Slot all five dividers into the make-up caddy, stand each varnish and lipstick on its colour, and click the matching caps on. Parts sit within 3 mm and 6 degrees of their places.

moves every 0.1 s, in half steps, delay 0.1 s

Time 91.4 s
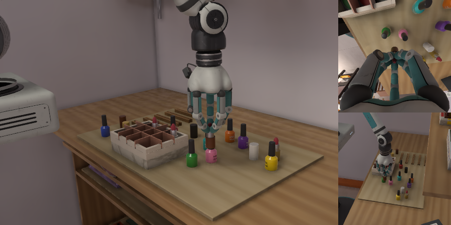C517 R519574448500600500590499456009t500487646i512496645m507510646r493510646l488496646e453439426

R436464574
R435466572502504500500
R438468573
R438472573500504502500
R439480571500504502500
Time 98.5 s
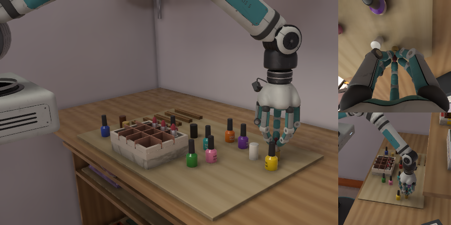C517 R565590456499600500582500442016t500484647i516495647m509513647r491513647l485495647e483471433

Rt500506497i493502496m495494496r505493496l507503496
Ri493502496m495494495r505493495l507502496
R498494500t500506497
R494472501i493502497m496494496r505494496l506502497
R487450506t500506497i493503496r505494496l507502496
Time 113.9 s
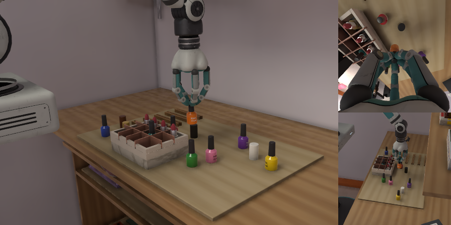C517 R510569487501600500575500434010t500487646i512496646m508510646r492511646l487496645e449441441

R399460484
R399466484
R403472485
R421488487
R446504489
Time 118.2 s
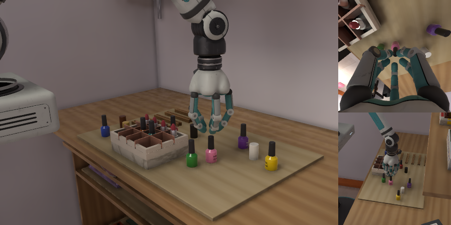C517 R523580458499600500575501434024t500480646i519494646m511516647r488516647l481494646e457443432

hold
hold
hold
hold
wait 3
R498520498t500503500i497501500m498497500r502497500l502501500
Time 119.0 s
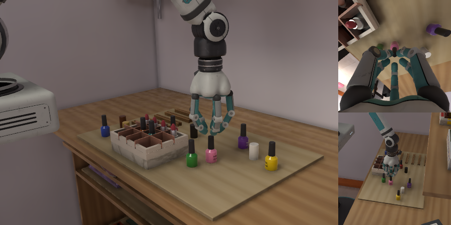C517 R523581458500600500575500434024t500480646i519494646m511516647r488516647l481494646e458444432

R498538498t500504500i496501500m497496500r503496500l504502500
R498532498t500504500i495501500m497495500r503496500
R498514498t500504500i495501500m497495500r504495500l504501500
R498502498t500504500i496501500l504501500
Rt500502499i497501498m497496497r503496497l503501498
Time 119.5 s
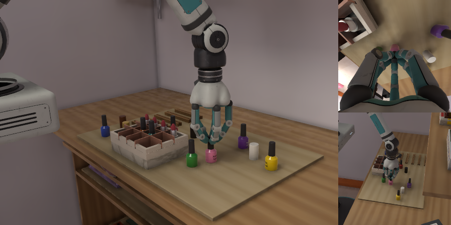C517 R523587458500600500575500434014t500484646i515495647m509512647r491512647l485495646e461447433

Rt500505497i492503495m494492494r506492494l508503495
R498496498t500509494i487505491m491488490r509488490l513504491
R492476501i487505491
R482452503t500509495i487504492l512504493
R456436506m492489492
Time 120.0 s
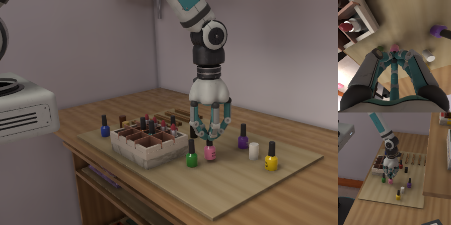C517 R522584459500600500575500434010t500486645i512496645m507510646r492510646l487496645e460446433

R431434512i488504493
R417440516
R411448516
R407454517
R404460518
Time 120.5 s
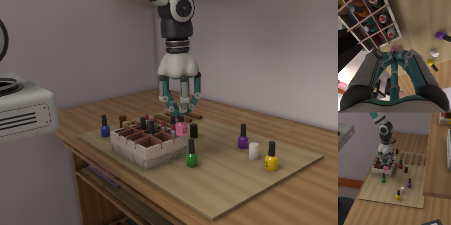C517 R504569462501600500575500434010t500486646i512496645m507510646r492510646l487496645e441433429

R404466518
R405472515
R423486513
R445498508
R472502504
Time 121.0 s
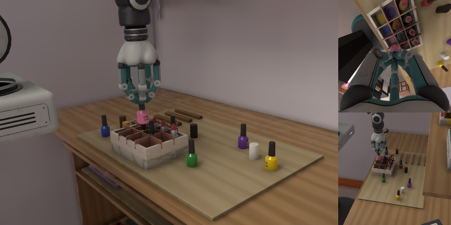C517 R479561467501600500575499434010t500486646i512496645m507510646r492510646l487495645e421427423

hold
hold
hold
hold
hold
R500512498
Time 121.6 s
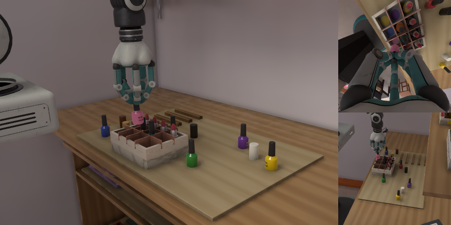C517 R475562467500600500575500434010t500486646i512496645m507510646r492510646l487495645e420427422

R500528498
R502544498
R502552498
R499552496
R499548496
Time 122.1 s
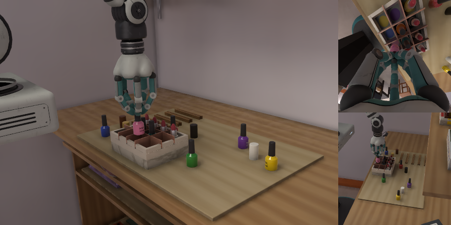C517 R475569468500600500575500434010t500486646i512496645m507510646r492510646l487496645e426429427

R500538498t500510494i488503493m493489493r508490493l512505493
R500524498
R498510498
R497502496
hold
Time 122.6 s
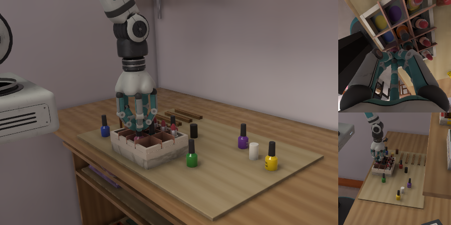C517 R475580468500600500575500434010t500486645i512496645m508510646r492510646l487496645e433432433

hold
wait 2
R502498498
hold
hold
R499498496
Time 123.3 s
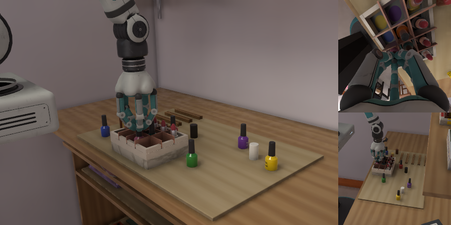C517 R476580467500600500575500434010t500486645i512496645m508510646r492510646l487496645e433432433

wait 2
R500500498t500505498i494502497m496494497r504495497l506502497
Rt500501500i499500500m500499500r500499500l501500500
R500500498t500499500i501500500m500501500r500501500l499500500
R500500498m500501499r500501499
Rt500499499i501500499m500501499r500501499l499500499
R499500496t500499499m501501499r499501499
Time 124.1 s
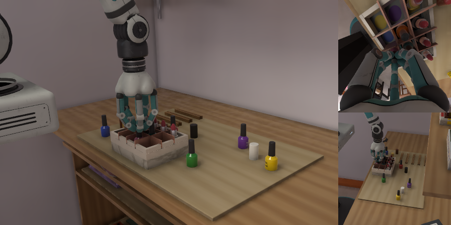C517 R476580467500600500575500434013t500485646i514495646m508511647r492512647l486496646e433432433

R499498496t500497500i503499500m502502500r498502500l497499500
R500492498
R500474498m502502500r498502500
R494460503t500499500i502499500m502503500r498503500
R476466530t500498501i502499501l498499501
R458480560m501502501r499502501
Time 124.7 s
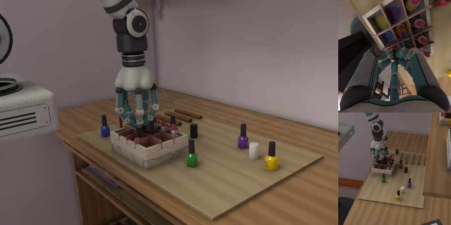C517 R475576468500600500575500434020t500482646i517494646m511514646r489515646l483495646e430430430

R448490576
R444496579i501500500
R443498581
R443500581
R444502579
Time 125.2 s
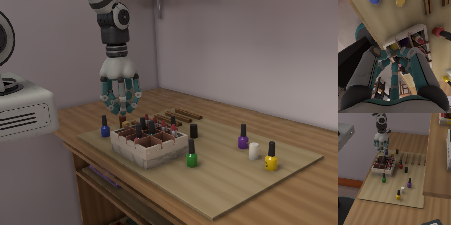C517 R461573488500600499575499434025t500480647i519494646m512516647r488517647l481494646e425430436

R446504578
R446512576
R449520572
R461528554
R476530532
